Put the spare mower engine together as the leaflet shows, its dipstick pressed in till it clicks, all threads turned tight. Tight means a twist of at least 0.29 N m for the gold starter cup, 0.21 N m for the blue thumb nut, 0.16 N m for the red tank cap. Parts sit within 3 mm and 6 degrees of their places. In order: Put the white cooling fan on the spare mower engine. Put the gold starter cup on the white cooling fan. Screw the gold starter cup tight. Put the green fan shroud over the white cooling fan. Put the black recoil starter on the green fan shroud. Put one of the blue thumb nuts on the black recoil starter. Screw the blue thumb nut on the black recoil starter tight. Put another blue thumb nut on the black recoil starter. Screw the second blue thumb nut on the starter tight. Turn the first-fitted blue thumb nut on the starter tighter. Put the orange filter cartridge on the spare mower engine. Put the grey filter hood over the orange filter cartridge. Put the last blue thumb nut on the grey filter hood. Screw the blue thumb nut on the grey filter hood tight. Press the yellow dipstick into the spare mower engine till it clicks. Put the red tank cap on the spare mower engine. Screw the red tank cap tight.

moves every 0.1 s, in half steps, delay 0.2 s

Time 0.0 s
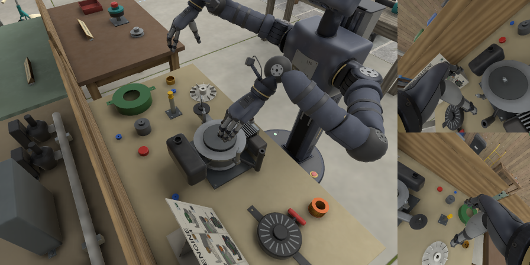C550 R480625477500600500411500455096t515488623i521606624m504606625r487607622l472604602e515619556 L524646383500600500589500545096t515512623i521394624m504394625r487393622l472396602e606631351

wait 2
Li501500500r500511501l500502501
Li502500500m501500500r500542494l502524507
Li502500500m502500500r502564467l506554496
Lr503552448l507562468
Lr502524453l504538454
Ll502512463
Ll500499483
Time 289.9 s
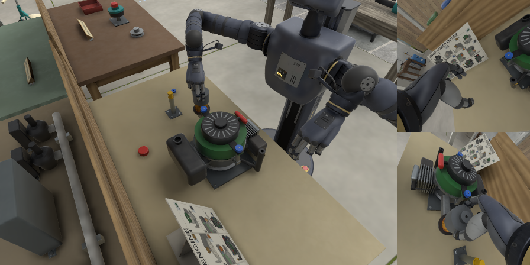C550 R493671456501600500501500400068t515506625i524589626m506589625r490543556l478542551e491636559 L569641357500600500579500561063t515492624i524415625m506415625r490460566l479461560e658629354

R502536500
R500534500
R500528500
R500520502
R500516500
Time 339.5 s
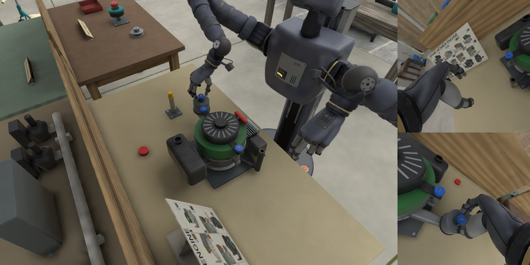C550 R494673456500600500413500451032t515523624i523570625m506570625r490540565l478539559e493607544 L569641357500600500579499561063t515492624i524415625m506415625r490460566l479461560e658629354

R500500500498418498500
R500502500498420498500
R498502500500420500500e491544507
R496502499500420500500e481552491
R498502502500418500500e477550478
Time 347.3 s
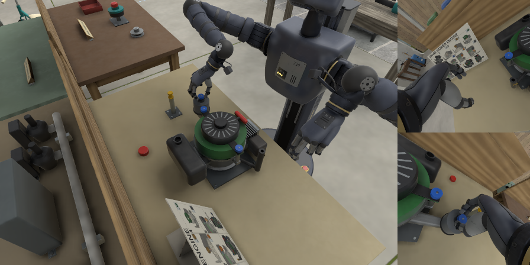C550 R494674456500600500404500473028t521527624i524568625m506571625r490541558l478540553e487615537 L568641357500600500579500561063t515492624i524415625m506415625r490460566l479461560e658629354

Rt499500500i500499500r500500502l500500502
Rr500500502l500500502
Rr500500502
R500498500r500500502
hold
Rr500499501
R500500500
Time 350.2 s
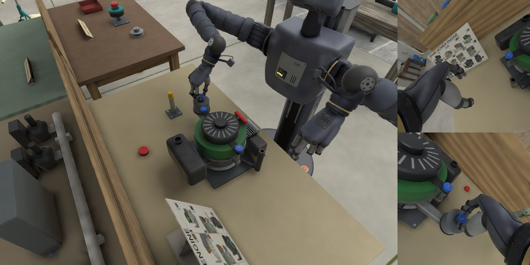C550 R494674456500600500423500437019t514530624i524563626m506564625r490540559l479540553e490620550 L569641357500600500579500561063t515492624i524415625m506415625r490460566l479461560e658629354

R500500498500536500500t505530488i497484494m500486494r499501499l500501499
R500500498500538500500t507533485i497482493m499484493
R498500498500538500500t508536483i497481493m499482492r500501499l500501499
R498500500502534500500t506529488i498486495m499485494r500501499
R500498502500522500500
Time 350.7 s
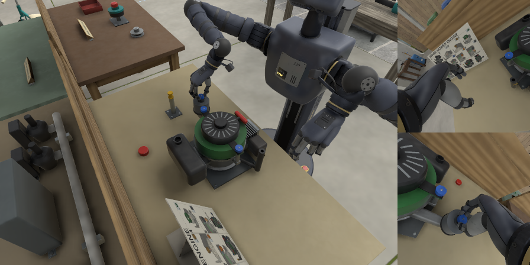C550 R494674455500600499407500462017t513531624i523561625m506565625r490541557l478541551e488617542 L569641356500600500579499561063t515492624i524415625m506415625r490460566l479461560e658629354

R500498502500508500500t508532486i498487495m499482493r500501499
Rt510536484i497485494m499480491r500501499
hold
R500500502500502500500
R500500502500512500500
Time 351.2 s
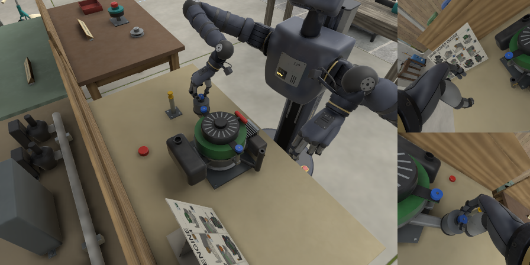C550 R494674455500600500403500474017t512531624i524560625m507565625r490543556l478542551e487615536 L569641357500600500579499561063t515492624i524415625m506415625r490460566l479461560e658629354

R498500502500522500500
R498500502500528500500e500484472
R497500504500530498500t512535483i498486494
R497500504500528498500t513534485i498487495
R499500504500526500500
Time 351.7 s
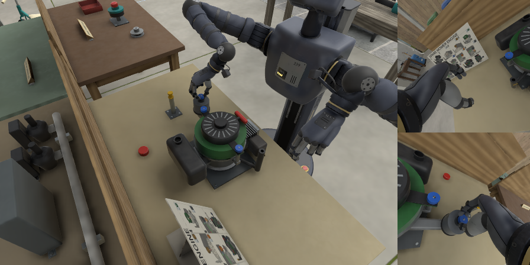C550 R494674455499600499400499490016t510531624i523558624m507566626r490543556l478542551e487613531 L569641356500600500579499561063t515492624i524415625m506415625r490460566l479461560e658629354

R499500504502518500500t515533486i497490496
Rt516531486i497491496m497482492
Rt516530488i497492497m497483493
R499500506t516529488i498492497m498481492
Rt511523492i499493497m499485494
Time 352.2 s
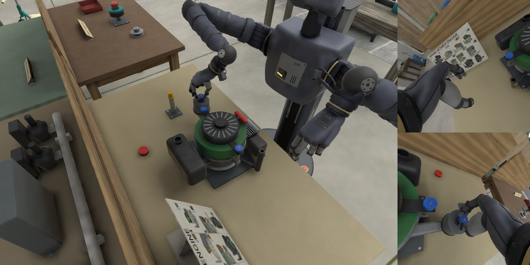C550 R494674454499600500400499505016t511531624i524558624m507567626r490543556l478542551e487612526 L569641356500600500579499561063t515492624i524415625m506415625r490460566l479461560e658629354

Rt503508498i500497499m500495498
Rt499499500i500501500m500501500
Rt499498500i499502500m500502500
Rt500497500i499503500m500503500
Rt500497500i500504500m500504500
Rt503493500i500509500m500505500r500498504l500499504
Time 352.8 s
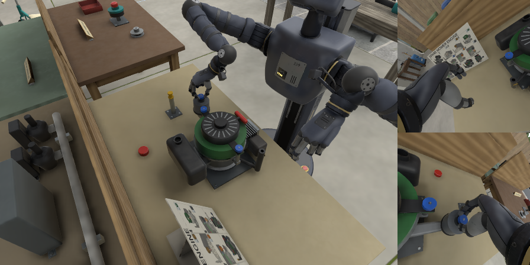C550 R494674455499600500400499506021t510528624i524560625m507569626r490543556l478542551e487612526 L569641356500600500579499561063t515492624i524415625m506415625r490460566l479461560e658629354

Rt503495500i500510500m499502499r500499504l500499503
Rt503497500m499499499r500498507l501498506
Rt502500500i500502500l500500503
R500498500r500500504l500500503
Rr500500502l500500502
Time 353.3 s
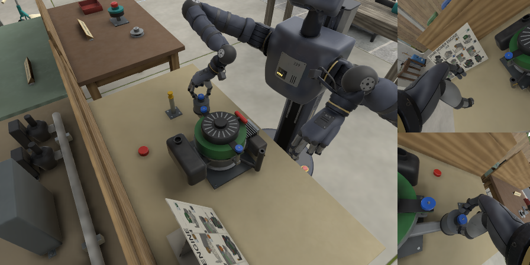C550 R494674455500600500400500506035t513522624i524571625m506572625r490541560l478540554e487612526 L568641357500600500579500561063t515492624i524415625m506415625r490460566l479461560e658629354

Rr500500502
Rt501500500r500500502
Rr500500502l500500501
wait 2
R501498504498484500500l501499501
R501496506498466500500
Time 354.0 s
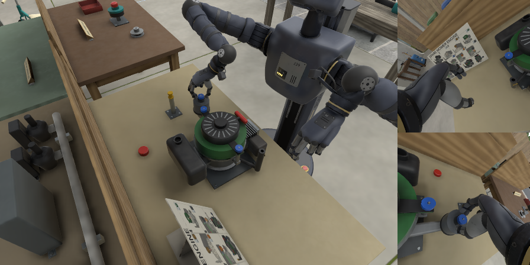C550 R494674455500600500400500506034t515523624i524571625m506571625r490540566l478540559e487612526 L569641357500600500579500561063t515492624i524415625m506415625r490460566l479461560e658629354

R499496506500450500500
R500498502500438500500e507520570
R500500500500432500500
R500500500500434500500t500503500i500497500m500496500
R500502502500444500500t500511500i500489500m500489500
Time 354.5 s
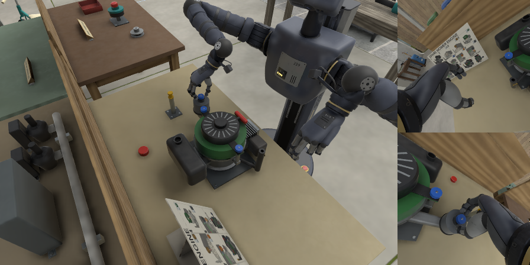C550 R494673456500600500407500464034t515523624i524571625m506571625r490540566l479539560e488615538 L568641357500600500579500561063t515492624i524415625m506415625r490460566l479461560e658629354

R500504502498458500500t500508499i499497500m500497499r500500499l500500499
R500504500498478500500t500501500i500499500m500498500l500501500
R502502500500494500500t500507498i499496499m500496499
Rt502521493i499488497m500488496r500500497l500500498
Rt504533486i498482494m499483493l500500497
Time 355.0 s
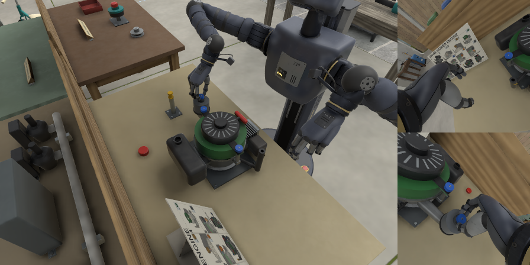C550 R494674456500600499428500431023t515528624i524567625m506566625r490540566l479539559e490622552 L569641357500600500579500561063t515492624i524415625m506415625r490460566l479461560e658629354

R500500500t504535485i498482494m499483492r500500497
Rm499483492r500500497l501501498
Rr500500497l501501498
Rt505534485r500500497l501501498
R498500500500502500500i496484494r500500497l500500498
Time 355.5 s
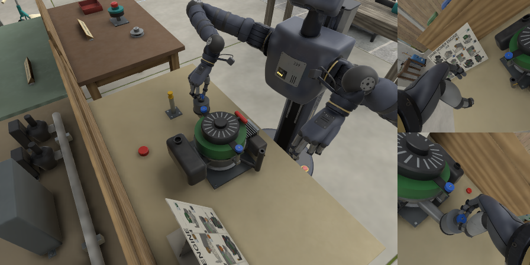C550 R494674456500600500427500431017t514531624i525563625m505563625r490540562l479540556e490622552 L569641357500600500579500561063t515492624i524415625m506415625r490460566l479461560e658629354

hold
Rt506534484r500501497l500500498
R498500500500504500500
R498500500500516500500
R500500500500530500500r499501499l500501498e494478471
